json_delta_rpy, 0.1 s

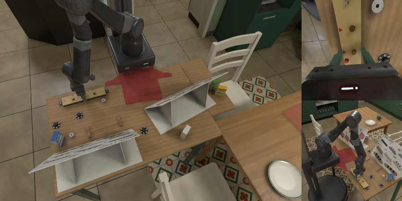R 247 -377 827, 0 0 -100, 100 0 0, 58. Base. Camera 967 -253 1770, -49 23 -84, 36 93 4

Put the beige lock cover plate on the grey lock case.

{"arm": {"grip": 0.66}}
